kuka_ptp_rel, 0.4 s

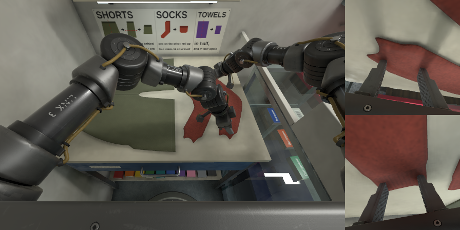R joints 92 23 -123 61 -29 7 109, 762 -217 158, 47 27 -84, -50 86 0, 48. L joints 91 -18 -116 74 -31 8 -88, 452 -250 157, -5 -54 -84, 100 -9 0, 50. Torso joints 675. Base. Head 0 54. Camera 123 0 700, 58 0 -81, 0 -100 0

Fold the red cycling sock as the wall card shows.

R: PTP_REL {A1 -0.39, A2 -0.37, A3 0.02, A4 -0.83, A5 0.14, A6 0.29, A7 -0.17}
R: GRIP(40.8)
L: PTP_REL {A1 -0.15, A2 -0.38, A3 -0.16, A4 -0.61, A5 -0.12, A6 0.23, A7 -0.05}
L: GRIP(42.5)
